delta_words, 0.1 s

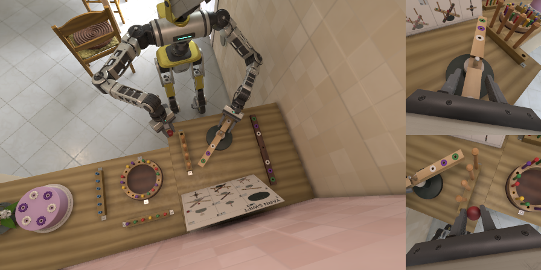R -111 910 328, 27 92 -27, -70 0 -71, 30. L 179 1016 400, -41 63 -66, -85 0 53, 56. Base. Camera 1094, 5 94 33, 100 -6 0

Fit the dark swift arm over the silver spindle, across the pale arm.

R right 0 close 10 L up 3 B500500500
